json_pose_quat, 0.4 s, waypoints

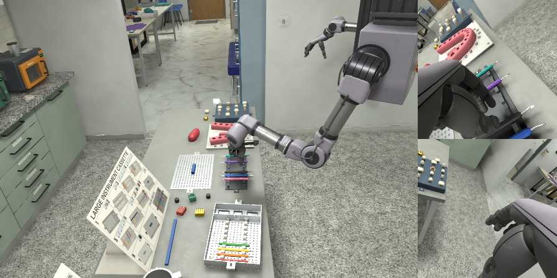R 489 -631 333, 0 0 -100, 100 0 0, 96, tips 15 -12 123, 26 105 124, 5 106 125, -16 106 122, -40 102 103. L 497 258 75, -3 5 -100, -53 85 6, 12, tips 15 -33 125, 22 -61 125, 5 -61 126, -11 -40 66, -27 -37 60. Base. Camera -177 1343 946, 53 -68 -50, -81 -58 -8
{"right": {"position": [0.489, -0.631, 0.333], "rotation": [0.001, 0.707, 0.707, 0.000], "gripper": 0.096, "thumb": [0.015, -0.012, 0.123], "index": [0.026, 0.105, 0.124], "middle": [0.005, 0.106, 0.125], "ring": [-0.016, 0.106, 0.122], "little": [-0.040, 0.102, 0.103]}, "left": {"position": [0.497, 0.258, 0.075], "rotation": [0.006, 0.276, -0.961, -0.027], "gripper": 0.012, "thumb": [0.015, -0.033, 0.125], "index": [0.022, -0.061, 0.125], "middle": [0.005, -0.061, 0.126], "ring": [-0.011, -0.040, 0.066], "little": [-0.027, -0.037, 0.060]}, "base": [0.000, 0.000, 0.000]}

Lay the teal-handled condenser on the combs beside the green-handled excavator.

{"right": {"position": [0.488, -0.630, 0.332], "rotation": [0.000, 0.707, 0.707, 0.000]}, "left": {"position": [0.496, 0.259, 0.075], "rotation": [0.007, 0.275, -0.961, -0.028], "index": [0.021, -0.061, 0.125], "middle": [0.005, -0.060, 0.126], "ring": [-0.011, -0.040, 0.065], "little": [-0.027, -0.037, 0.059]}, "base": [0.014, -0.026, 0.000]}
